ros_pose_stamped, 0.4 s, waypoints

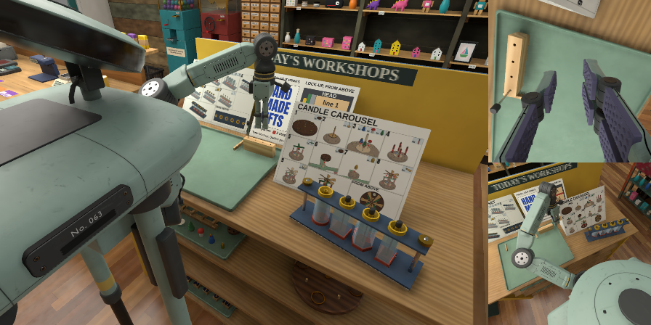R 696 -64 216, 0 0 -100, -98 -20 0, 28. Base. Camera -120 -442 652, 72 40 -56, 48 -88 -2
pose: {position: {x: 0.6956, y: -0.0638, z: 0.2165}, orientation: {x: 0.775, y: -0.632, z: 0.000, w: 0.002}}
gripper: {position: 0.0282}
base: {forward: 0.0000, left: 0.0000, turn_left: 0.000}

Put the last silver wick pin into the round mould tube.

pose: {position: {x: 0.8108, y: 0.0554, z: 0.1848}, orientation: {x: 0.767, y: -0.641, z: 0.002, w: -0.001}}
base: {forward: -0.0001, left: 0.0000, turn_left: 0.000}
